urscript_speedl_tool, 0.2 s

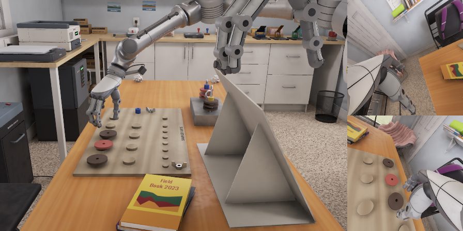R -217 382 1007, 0 100 0, -62 0 -79, 65, tips 12 10 134, 25 91 136, 7 92 136, -11 43 71. L 119 65 392, 0 100 0, 96 0 28, 104, tips 9 10 133, 25 -112 135, 6 -113 135, -11 -113 131. Base. Camera 453, 1 34 94, 100 -2 0

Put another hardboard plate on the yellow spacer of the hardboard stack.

speedl(in_tool([0.000, -0.003, -0.002, 0.00, 0.00, 0.00]), a=5) # right
rq_move(95) # right
set_thumb([0.000, 0.000, 0.000]) # right
set_index([0.000, 0.000, 0.000]) # right
set_middle([0.000, 0.000, 0.000]) # right
set_ring([0.000, 0.000, 0.000]) # right
speedl(in_tool([0.000, 0.000, 0.000, 0.00, 0.00, 0.00]), a=5) # left
rq_move(0) # left
set_thumb([0.000, 0.000, 0.000]) # left
set_index([0.000, 0.000, 0.000]) # left
set_middle([0.000, 0.000, 0.000]) # left
set_ring([0.000, 0.000, 0.000]) # left
set_base([0.000, 0.000, 0.00])
